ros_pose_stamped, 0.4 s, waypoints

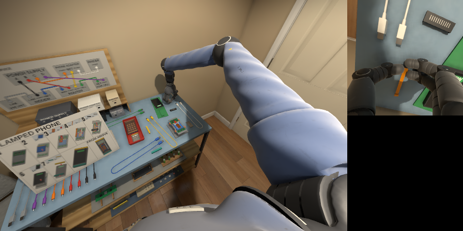R 978 -213 8, 0 -1 -100, -48 88 -1, 2, tips 0 -13 158, 15 8 158, -15 14 160. Base. Head -15 45. Camera 138 -25 693, 68 -17 -71, -25 -97 0
pose: {position: {x: 0.9776, y: -0.2134, z: 0.0083}, orientation: {x: 0.247, y: -0.969, z: 0.004, w: 0.000}}
gripper: {position: 0.0020}
thumb: {thumb_x: 0.0000, thumb_y: -0.0135, thumb_z: 0.1576}
index: {index_x: 0.0152, index_y: 0.0082, index_z: 0.1585}
middle: {middle_x: -0.0152, middle_y: 0.0138, middle_z: 0.1604}
base: {forward: 0.0000, left: 0.0000, turn_left: 0.000}
head: {pan: -0.254, tilt: 0.788}

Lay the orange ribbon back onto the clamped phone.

pose: {position: {x: 0.9776, y: -0.2134, z: 0.0243}, orientation: {x: 0.251, y: -0.968, z: 0.002, w: -0.002}}
gripper: {position: 0.0000}
thumb: {thumb_x: 0.0000, thumb_y: -0.0115, thumb_z: 0.1563}
index: {index_x: 0.0152, index_y: 0.0075, index_z: 0.1584}
middle: {middle_x: -0.0152, middle_y: 0.0086, middle_z: 0.1581}
base: {forward: 0.0001, left: 0.0007, turn_left: 0.000}
